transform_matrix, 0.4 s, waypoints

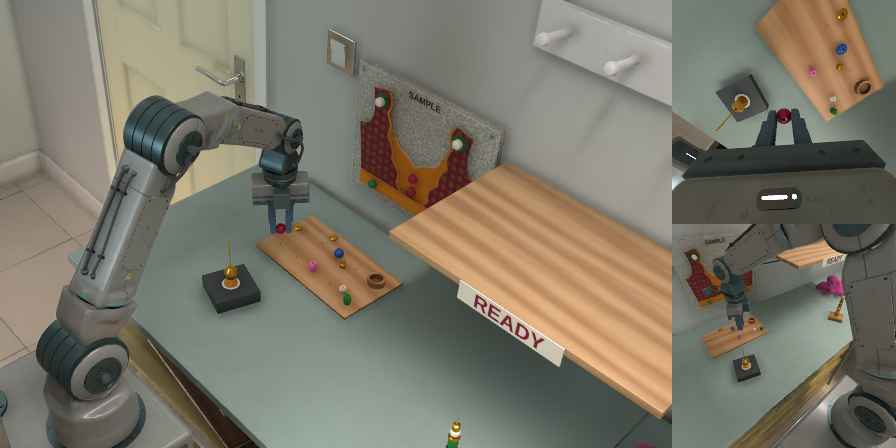R 559 102 1027, 1 -1 -100, 81 -59 1, 20. Base. Camera -308 -917 2101, 56 55 -62, 73 -68 4
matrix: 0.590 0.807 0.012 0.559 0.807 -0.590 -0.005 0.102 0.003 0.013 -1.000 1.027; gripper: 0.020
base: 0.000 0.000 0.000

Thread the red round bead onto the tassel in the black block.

matrix: 0.741 0.671 0.013 0.488 0.671 -0.741 -0.002 0.146 0.008 0.011 -1.000 1.046; gripper: 0.000
